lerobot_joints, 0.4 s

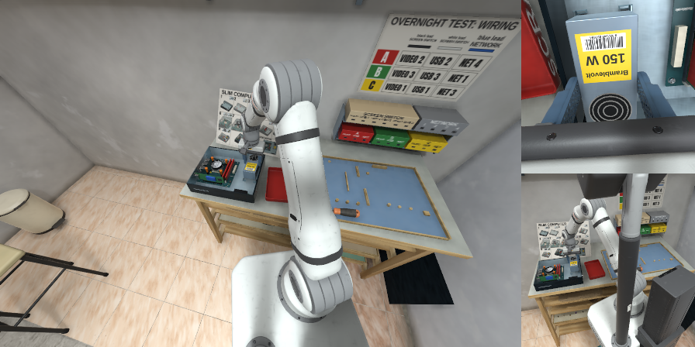R joints -12 34 102 0 44 -149, 589 109 926, 0 0 -100, 34 94 0, 60. Torso joints 505. Base. Camera 1 141 1536, 64 -8 -76, -12 -99 0
{"j1.pos": -11.6, "j2.pos": 34.2, "j3.pos": 101.7, "j4.pos": 0.0, "j5.pos": 44.3, "j6.pos": -148.7, "grip.pos": 54, "t1.pos": 505.0, "forward.pos": 0.0, "left.pos": 0.0, "turn_left.pos": 0.0}

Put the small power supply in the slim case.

{"j1.pos": -11.6, "j2.pos": 35.2, "j3.pos": 102.1, "j4.pos": 0.0, "j5.pos": 42.9, "j6.pos": -148.7, "grip.pos": 45, "t1.pos": 505.2, "forward.pos": 0.0, "left.pos": 0.0, "turn_left.pos": 0.0}
